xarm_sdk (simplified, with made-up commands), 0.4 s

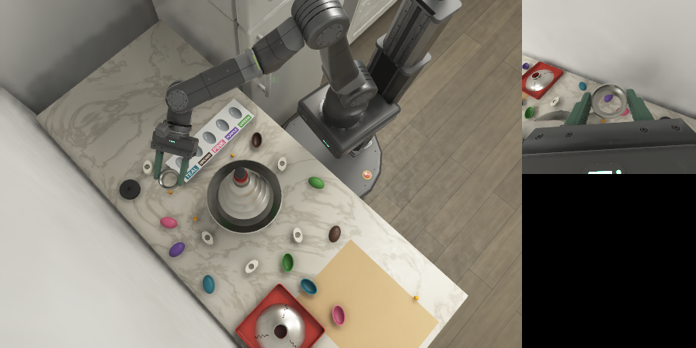R 700 -45 293, 66 51 -55, 62 -79 1, 56. Camera 672 336 1266, -17 -24 -96, -81 59 0
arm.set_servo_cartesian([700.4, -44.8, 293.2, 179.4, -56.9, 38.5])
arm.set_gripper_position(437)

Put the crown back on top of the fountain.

arm.set_servo_cartesian([644.7, -5.0, 365.8, 179.5, -56.8, 42.6])
arm.set_gripper_position(375)
